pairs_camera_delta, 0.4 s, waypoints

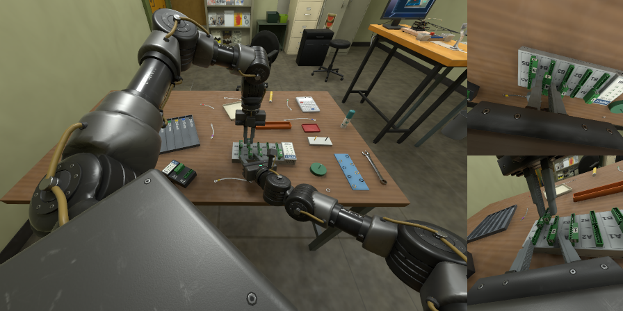R 59 8 678, -32 -45 84, 95 -15 28, 49. L 61 -62 696, -1 84 54, 100 3 -2, 14. Camera 549, 0 -67 -74

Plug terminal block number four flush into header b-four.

R: position x=+0 y=+14 z=+14 rotation rx=-3.4 ry=-0.6 rz=+0.3 grip=+1 | L: position x=+11 y=+0 z=+21 rotation rx=+0.4 ry=+0.0 rz=-0.1 grip=-14
